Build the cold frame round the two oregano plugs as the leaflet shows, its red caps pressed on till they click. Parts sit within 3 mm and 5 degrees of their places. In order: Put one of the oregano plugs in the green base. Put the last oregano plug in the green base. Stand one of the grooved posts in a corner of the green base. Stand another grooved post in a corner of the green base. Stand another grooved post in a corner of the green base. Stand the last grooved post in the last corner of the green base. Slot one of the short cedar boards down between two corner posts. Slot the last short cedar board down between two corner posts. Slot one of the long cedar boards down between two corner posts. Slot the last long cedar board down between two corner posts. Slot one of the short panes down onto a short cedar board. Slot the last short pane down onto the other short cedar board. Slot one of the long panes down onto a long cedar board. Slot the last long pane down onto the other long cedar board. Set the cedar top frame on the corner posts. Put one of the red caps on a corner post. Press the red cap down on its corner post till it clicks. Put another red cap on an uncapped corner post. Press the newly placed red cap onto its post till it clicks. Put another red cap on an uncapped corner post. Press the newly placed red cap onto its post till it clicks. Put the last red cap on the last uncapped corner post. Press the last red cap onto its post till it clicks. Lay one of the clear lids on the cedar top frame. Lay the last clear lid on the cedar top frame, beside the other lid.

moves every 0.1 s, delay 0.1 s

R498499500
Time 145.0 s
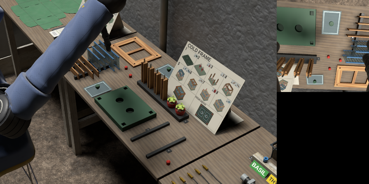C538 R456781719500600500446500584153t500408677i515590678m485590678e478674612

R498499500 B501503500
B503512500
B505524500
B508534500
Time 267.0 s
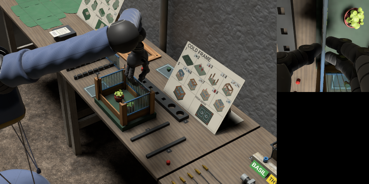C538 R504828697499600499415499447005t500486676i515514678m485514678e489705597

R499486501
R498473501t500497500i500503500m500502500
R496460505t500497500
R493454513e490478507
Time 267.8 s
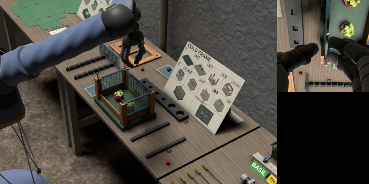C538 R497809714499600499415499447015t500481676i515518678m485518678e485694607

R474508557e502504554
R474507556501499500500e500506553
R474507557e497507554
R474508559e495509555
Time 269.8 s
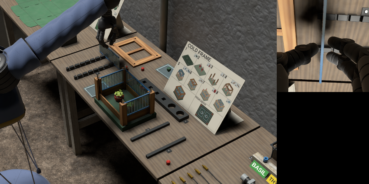C538 R461836798500600500416500445015t500481676i515518678m485518678e470712695

R500519500t500504500i500495500m500496500
R498509500t500504500i500494500m500495500
R498502500t500504500i500494500
Rt500504500m500495500
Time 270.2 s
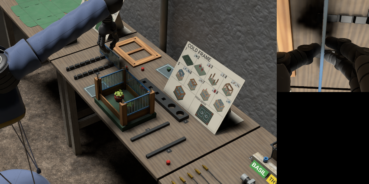C538 R461843798500600501417500445005t500485676i515512679m485512678e472718695

Rt500501500i500498499m500499500
Rt500505498i500495498m500497499
Rt500509496i500492496m500494497
Rt500512494i500490495m500492496
Rt500511495
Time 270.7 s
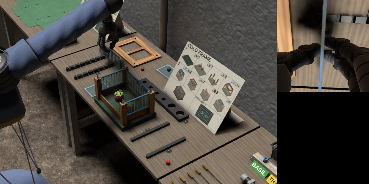C538 R461843798500600501417500445002t500486676i515510678m485511678e472718695

Rt500512495i500490496m500492497
R499499500
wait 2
R498489500
R498476499e495486499
R499463497e493477496
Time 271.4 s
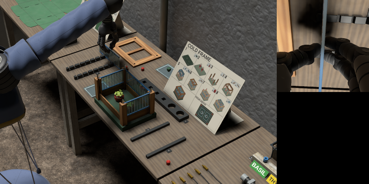C538 R461842798500600501417500445001t500487676i515510678m485511678e472717695

R499455492
R501453480
R502455467
R503460456499500501500
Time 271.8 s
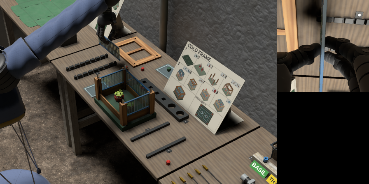C538 R461824793500600501417501445001t500487676i515510678m485511678e471705687

R503467449
R503473446e512480451
R502477444e510482450
R502480443e511487448
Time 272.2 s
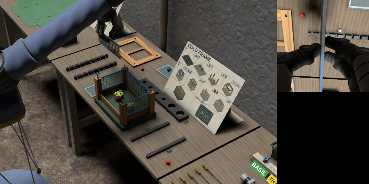C538 R463810772500600501417501445001t500487676i515510678m485511678e476694666

R503484442498500501500e511492447
R503485441e509494446
R503487441e507495444
R503487441e505496443
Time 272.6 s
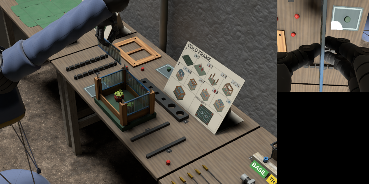C538 R465802746500600501417500445001t500487676i515510678m485511678e481689641

R503487441498500501500e503498442
R503488441e501500442
R503489441e499501441
R503489440m500491496e497503440
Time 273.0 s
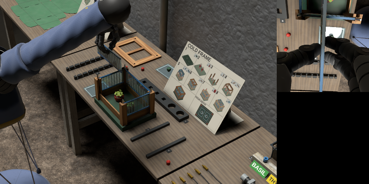C538 R467797720499600500417499445001t500487676i515510678m485511678e482687614

R503491440e495507440
R503493441499501501500e493510440
R503495442e489509441
R502501448498500501500e482498450
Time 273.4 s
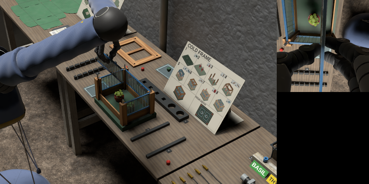C538 R469793694499600500416499445001t500487676i515510678m485511678e479689587

R501507458e477488462
R500510475e486492479
R499511490e499503492
R500508498e503505498
